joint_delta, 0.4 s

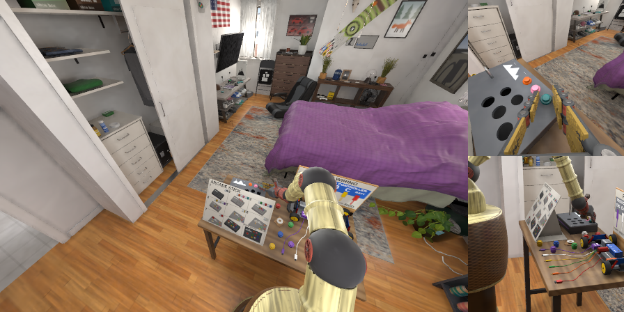R joints 14 42 40 74 119 41 25, 797 -26 85, 71 41 -57, 50 -87 0, 31. Torso joints 260. Base. Camera 65 190 1021, 76 0 -66, 0 -100 0

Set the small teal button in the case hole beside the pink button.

R499495499504499498503503 B500500500
